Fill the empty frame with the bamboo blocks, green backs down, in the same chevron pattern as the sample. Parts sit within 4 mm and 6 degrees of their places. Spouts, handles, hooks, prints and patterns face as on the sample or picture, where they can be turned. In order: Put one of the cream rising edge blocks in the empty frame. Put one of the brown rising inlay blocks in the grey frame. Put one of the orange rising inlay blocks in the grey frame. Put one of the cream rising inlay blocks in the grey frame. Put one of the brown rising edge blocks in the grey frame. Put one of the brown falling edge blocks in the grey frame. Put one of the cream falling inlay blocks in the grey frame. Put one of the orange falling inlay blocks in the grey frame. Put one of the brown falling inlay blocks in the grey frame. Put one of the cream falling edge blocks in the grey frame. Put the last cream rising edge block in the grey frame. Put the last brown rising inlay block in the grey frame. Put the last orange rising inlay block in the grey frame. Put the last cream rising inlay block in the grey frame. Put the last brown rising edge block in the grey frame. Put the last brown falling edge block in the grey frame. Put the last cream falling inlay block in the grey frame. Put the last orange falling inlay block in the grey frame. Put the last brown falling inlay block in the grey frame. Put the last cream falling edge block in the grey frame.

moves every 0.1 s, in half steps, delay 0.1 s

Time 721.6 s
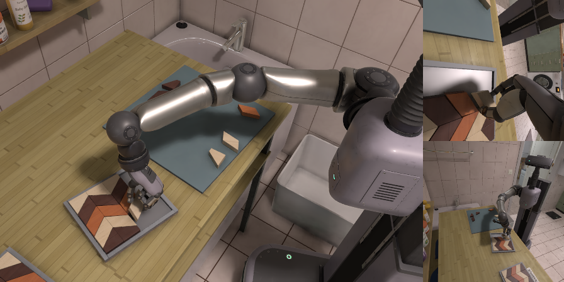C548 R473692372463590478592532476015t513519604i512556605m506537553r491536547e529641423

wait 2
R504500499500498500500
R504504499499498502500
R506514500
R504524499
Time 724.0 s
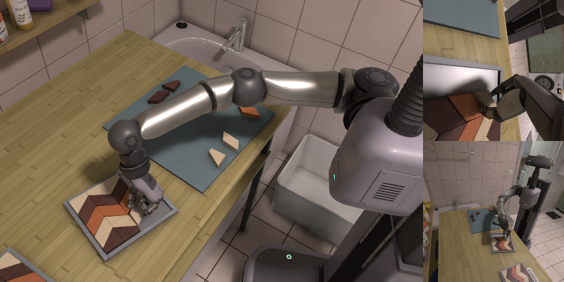C548 R472697372462590478592533477015t513519604i512556605m506537553r491536547e529644422

R498498499t500498500i500501500
R498496499t500497500i500503500
R501490498t499497500i500504500
R504482499t500493500i500510500m500500502r500499502
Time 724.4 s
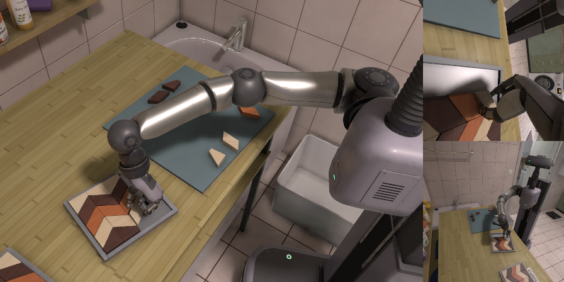C548 R472697372462590478592532476018t513517604i512558606m506537553r491536547e529644422

R506470502t500486500i500517500m500500505r500499504
R507460511t500488500r500499504
R511456525501502498500t500493500m499500505r500499505
R516456543499506496500m499500505r500499504
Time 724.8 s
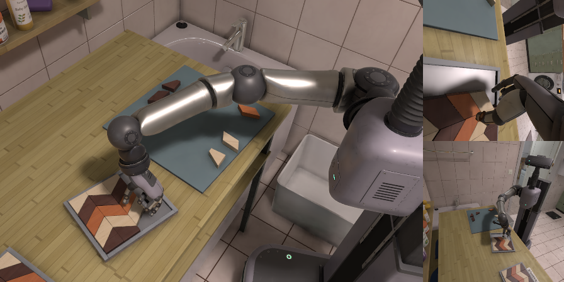C548 R473694372462590478592533476038t513505605i512573606m506537557r491535551e529642423

R522464568500510494500r500500503
R527470591499512491500r500500502
R535480614497516491500e529498612
R540488631495518488500e541506620
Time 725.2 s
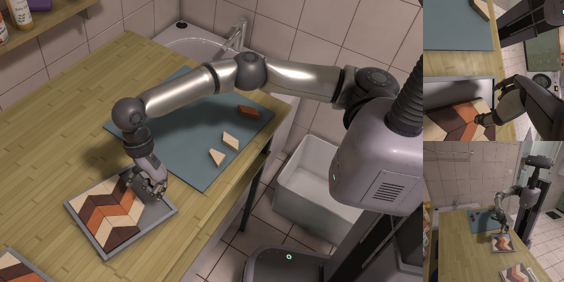C548 R475688381464591479591530473041t513503605i512576606m505537562r492534555e531639433

R544494643495518488500e551510622
R545496647495518488500e557506615
R545498647495520488500e564506607
R545498647495520488500e565502597
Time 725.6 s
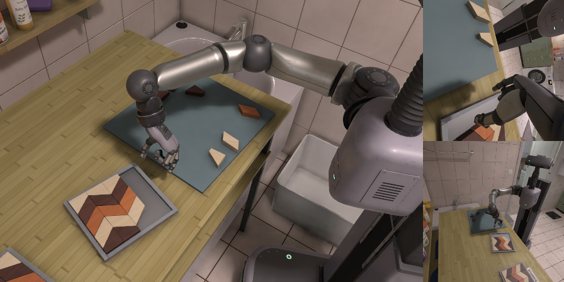C548 R481687401467592480590524464041t513503605i512576606m505537562r492534555e538639451

R546498645496520486500e569504585
R546498645494520487500e564506575
R546498645494520487500
R545498647494520487500
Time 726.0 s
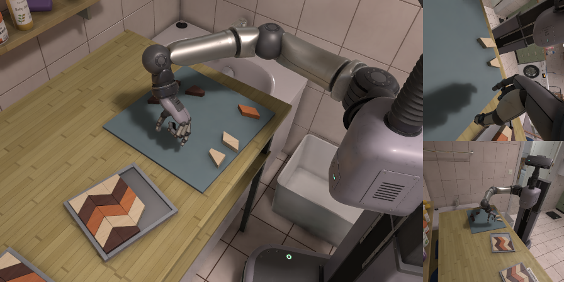C548 R488687424471594481587517454041t513503605i512576606m505537562r492534555e548640465

R545500647494520487500
R545500647494518487500
R545500647493518489500e548506534
R546504645493518489500
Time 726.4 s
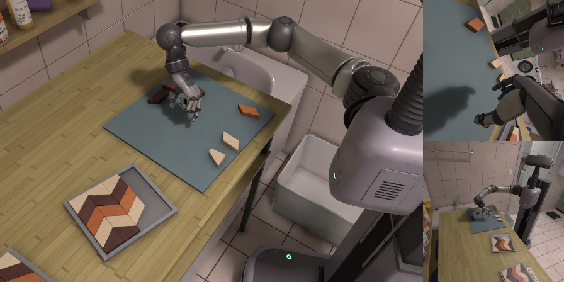C548 R494687446475595480582510444041t513503605i512576606m505537562r492534555e557640473

R542512636494518492500
R540518624494518492500
R532522603496514492500
R526526582496512494500
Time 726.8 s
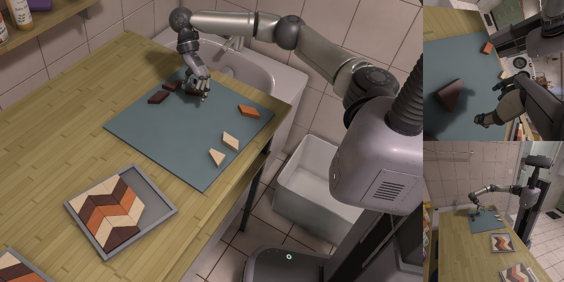C548 R501689468478595478577504436041t513503605i512576606m505537562r492534555e562641477

R520526557
R514522536499506497500
R508514520
hold
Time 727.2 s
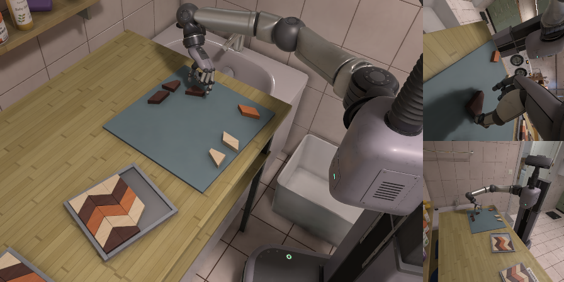C548 R504693479479595477574500432041t513503605i512576606m505537562r492534555e562643477

hold
hold
hold
R498510499t500504500i501497500
R496520501500498500500
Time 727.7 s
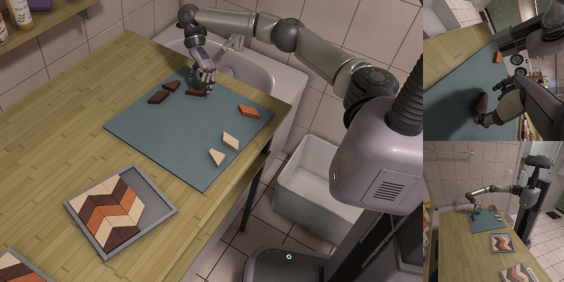C548 R505694480479595477573500432041t513503605i512576606m505537562r492534555e562643477

R496524501t500504500i500497500
R496520499t500503500i500496500
Rt500503500
R501504498t500503500i500496500
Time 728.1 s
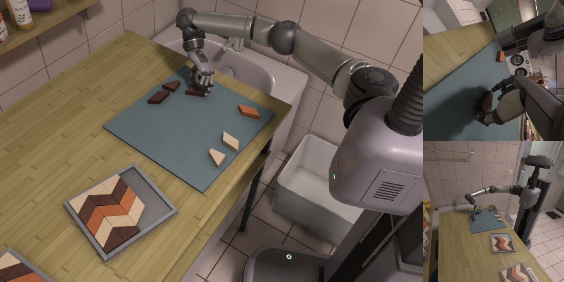C548 R504697481479595477574500432034t513508605i513571606m505537562r492534555e560644475

Rt500503500i500496500
Rt500504500i500496500
Rt500504500i500495500
R501496498t500504500i500495500
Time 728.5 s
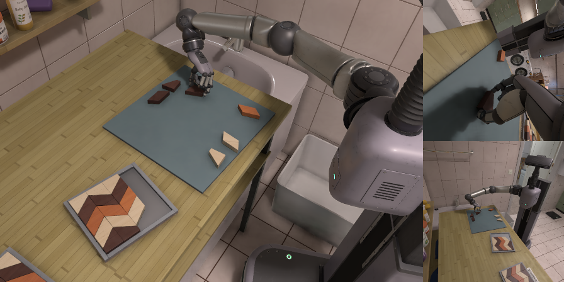C548 R504698481479595477574500432028t513511605i513566606m505537562r492534555e560645475

R501488498t500501500i500498500
R501476498t500506499i500494499m500500499r500500499
R501462492500502500500t501511498i501490498m500500497r500500497
R499454485500506500500t501512498i501489498
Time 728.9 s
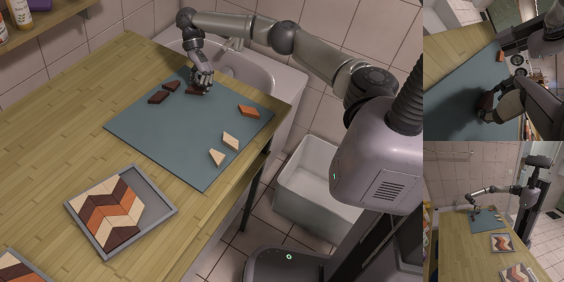C548 R504696481479595477574500432026t513512604i513565606m505537562r492534555e560644475

R496454467501514498500t500513498i501488498m500500497
R491456444499522497500m500500497r500500498e528492517
R483468415497534497500r500500498e539498521
R477476388495546496500m500500497r500500498e543504522
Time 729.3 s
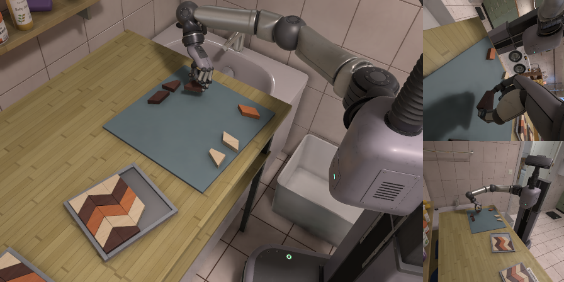C548 R502689474478595479567499426025t512513604i513564605m505537557r492534551e564642478

R471486360495558496500
R470492339493566496500m500500498r500501498
R466496325490570497500m500500498
R466498319490574499500
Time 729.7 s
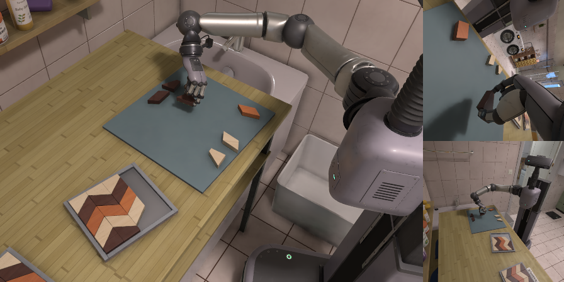C548 R498688456475595484545497411025t512513604i513564605m505537555r492534549e568642480

R464498318488574498500m500501498r500501498e506504502
R465498316487574500500e489504494
R465496316489574501500
R464498318489574503500
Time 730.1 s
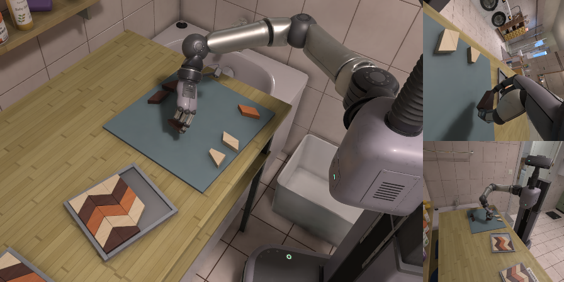C548 R492688429471595491508492401026t512513604i513564605m505538553r491535547e570642481

R464498325491572503500
R468498332490568505500e423466452
R468496338490564505500e413472438
R470496339489562507500e406496426
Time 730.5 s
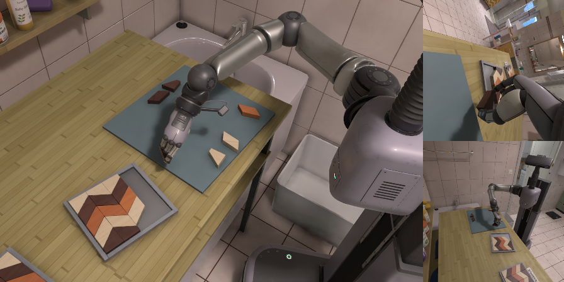C548 R487688404468595499470489405026t512513604i513564605m505538553r491536547e562638477

R469496341491560508500e399514409
R468498345491560508500
R468502357491558508500
R474510380491550508500
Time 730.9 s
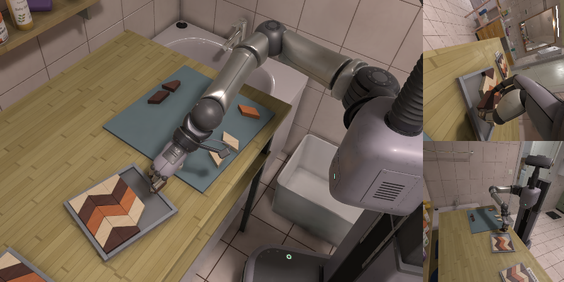C548 R482688381467594506443485419026t512513604i513564605m505538553r491536547e547638464

R481516403494540506500
R486520432496528505500
R493518456497518503500
R495512475
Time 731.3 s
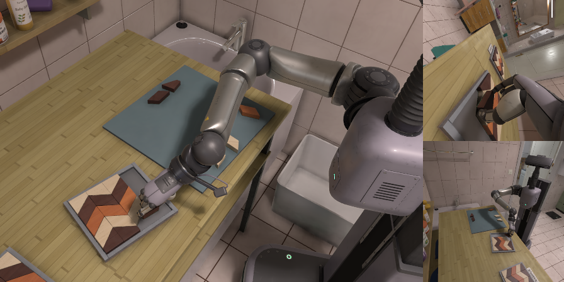C548 R479691367466593510428481433026t512513604i513564605m505538553r491536547e537643450

hold
R501502496499502502500
hold
hold
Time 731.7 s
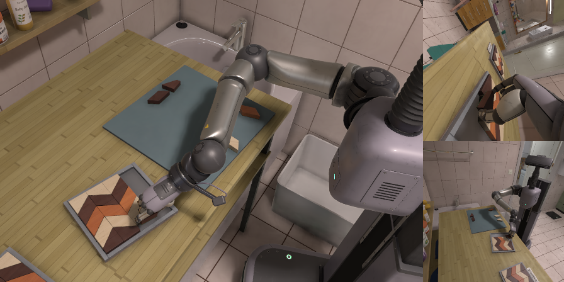C548 R478692365466593510426480435026t512513604i513564605m505538553r491536547e536645446

hold
R501512498501500504500
R501524498502500507500
R501530498502500507500
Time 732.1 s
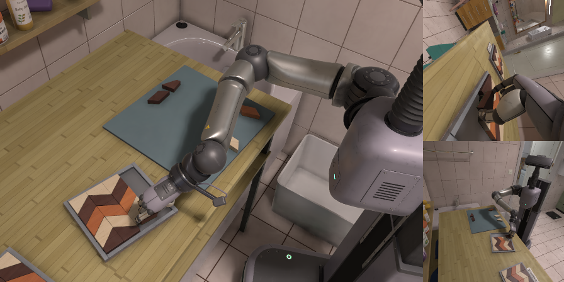C548 R478692365464593511427479435026t512513604i513564605m505538553r491536547e536645446

R501526498
R499518496
R497510495
R499506496
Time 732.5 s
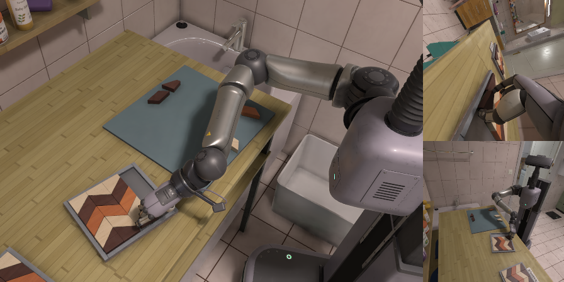C548 R478696365462592511427478435026t512513604i513564605m505538553r491536547e536647446

hold
R501502498
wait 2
Rt501509499i501491499r500501500
R499498497t500503500i500497500r500501500
R499496497t500499500i500501500r500499500e501510498
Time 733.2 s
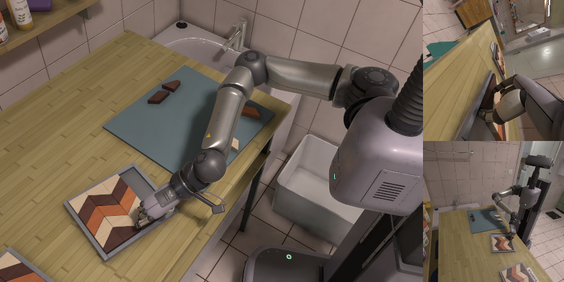C548 R478697364462592511427478435026t512513604i512565605m505538553r491536547e535648445

R499494497t500498500i500502500r500499500e500504500
R501490498t500497500i500503500
R502482501t500497500i500504500
R503470505i500504500
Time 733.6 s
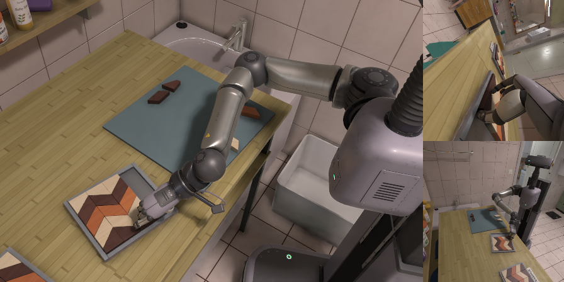C548 R478696364462592511427478435030t512510604i512567605m505538553r492535547e535649445

R504462514m500499504r500499504
R504456533499498497500m500500505
R506458554497494495500m500500505r500500505
R506464586497490491500m500500505r500499505
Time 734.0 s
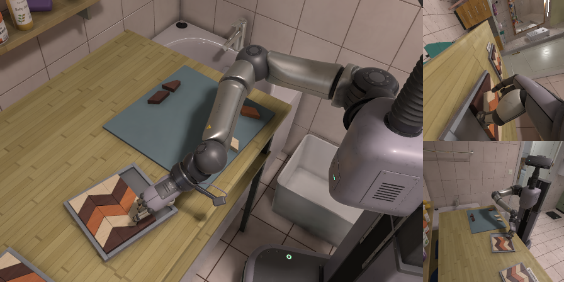C548 R478691367463592511427478435033t512508604i512570605m505537557r492534551e536646447

R507472614497488489500m500499504e560470595
R511482642498486487500m500499504e580472610
R513490662497484484500r500500501
R513494674497482484500
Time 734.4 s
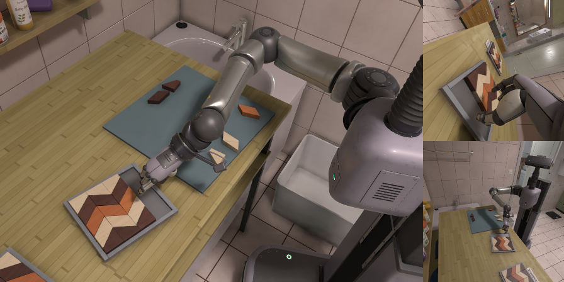C548 R479687384467594508430481431033t512508604i512570605m505536562r492533555e544641460

R513496681497482482500
R511496680497482482500e600494574
R511494680497482482500
R511496680497480482500
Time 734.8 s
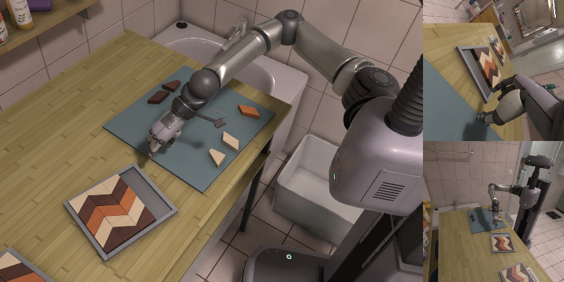C548 R481687411476597504435487425033t512508604i512570605m505536562r492534555e559636475

R513496681497480482500
R514496679497478482500
R514496679499480483500
R514498679499478483500
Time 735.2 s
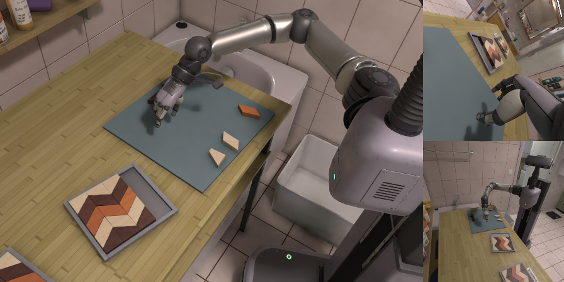C548 R483687439485599501442492419033t512508604i512570605m505536562r492534555e570638481

R512504676499480483500
R512510666501480484500
R511516649500482485500
R510522625502486488500
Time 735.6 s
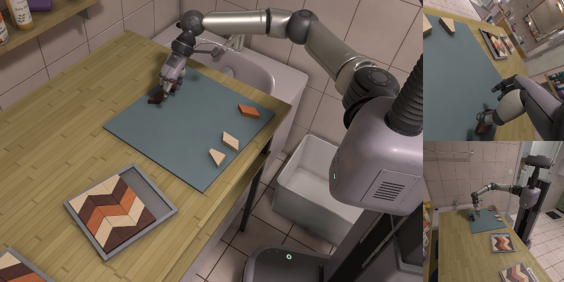C548 R485688466494600499450497413033t512508604i512570605m505536562r492534555e570639481

R510526600501490490500e450522471
R506526571502494494500e457524476
R506522548501496496500
R504514527
